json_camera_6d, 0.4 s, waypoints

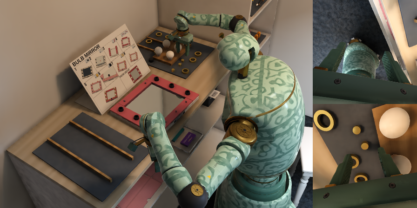R 149 -295 2036, 5 74 67, -79 -38 49, 50. L -5 219 1383, 4 73 69, -25 -66 71, 72. Base. Camera 2029, -5 -73 -68
{"right": {"position": [0.149, -0.295, 2.036], "rotation": [-0.617, 0.548, -0.564, -0.785, -0.380, 0.489], "gripper": 0.050}, "left": {"position": [-0.005, 0.219, 1.383], "rotation": [-0.968, 0.197, -0.153, -0.247, -0.657, 0.712], "gripper": 0.072}, "base": [0.000, 0.000, 0.000]}

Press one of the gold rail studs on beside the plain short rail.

{"right": {"position": [0.149, -0.292, 2.040], "rotation": [-0.617, 0.554, -0.559, -0.785, -0.382, 0.488], "gripper": 0.050}, "left": {"position": [-0.005, 0.220, 1.383], "rotation": [-0.968, 0.197, -0.153, -0.247, -0.657, 0.712], "gripper": 0.072}, "base": [0.000, 0.000, 0.000]}
